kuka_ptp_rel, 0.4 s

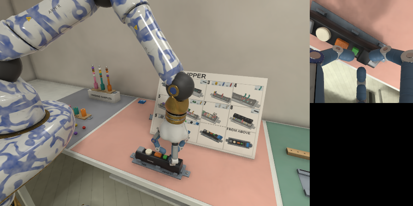R joints 39 54 -33 103 46 44 -10, 264 -393 59, 1 10 -99, 1 -99 -10, 30, tips 0 -22 133, 20 11 133, -21 12 132. Torso joints 579. Base. Camera -145 -545 467, 81 40 -44, 43 -90 -2

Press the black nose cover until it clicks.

PTP_REL {A1 -1.84, A2 -1.17, A3 0.16, A4 3.30, A5 1.70, A6 -6.94, A7 -0.91}
GRIP(17.0)
SET_thumb({thumb_x 0.0, thumb_y 4.1, thumb_z 0.1})
SET_index({index_x -4.1, index_y -3.4, index_z 0.1})
SET_middle({middle_x 4.4, middle_y -2.2, middle_z 0.0})
